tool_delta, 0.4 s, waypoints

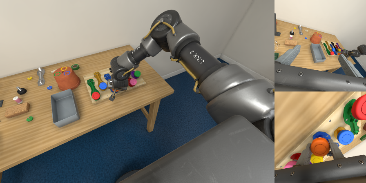R -141 570 516, -27 82 50, -96 -29 -4, 48. L -530 274 69, 3 31 95, 97 -25 5, 110. Base. Camera 624, 0 76 65, 100 0 0

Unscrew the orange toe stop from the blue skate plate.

R500501500500500507510 L500499500 B500500500
